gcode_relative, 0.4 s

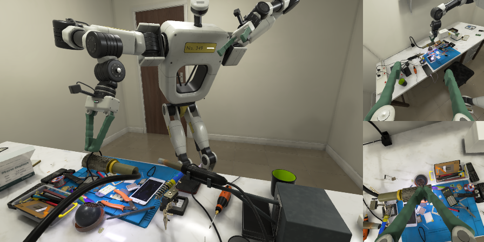R 534 -637 208, 31 -36 -88, -76 -65 0, 0. L 417 -8 518, 33 -80 -50, -92 -16 -36, 124. Camera 1110 -611 441, -86 42 -30, 45 89 -3

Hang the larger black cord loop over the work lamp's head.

T1 G91 G1 X15.5 Y13.0 Z-2.6 A0.0 B0.0 C0.0 S0.1
T2 G91 G1 X0.0 Y0.1 Z0.0
